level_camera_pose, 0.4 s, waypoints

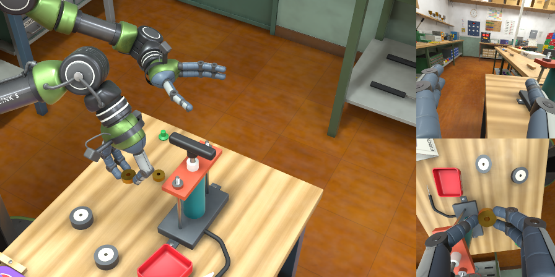R -152 817 707, 0 100 0, -81 0 58, 20, tips 0 -18 144, 12 20 146, -12 19 145. L -9 855 1008, 85 0 -53, -53 0 -85, 126, tips 0 75 145, 12 -74 147, -12 -74 147. Base. Camera 1003, 0 71 70, 100 0 0
R462704427500600500419500558020t500500500i500500500m500500500 L498714502585500447447500415126t500500500i500500500m500500500 B500500500

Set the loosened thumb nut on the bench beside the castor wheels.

R453734428500600500419500558006t500512495i500489497m500492497
